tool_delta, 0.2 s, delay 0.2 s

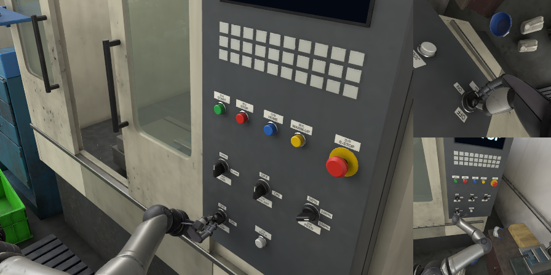R 23 716 859, 71 0 71, 3 100 -3, 5, tips 13 32 104, 16 49 105, 4 49 105, -11 45 102. Camera 1777, 0 47 88, 100 0 0

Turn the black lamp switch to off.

R500501500499501397495t505535477i500476487m500488494r500500500
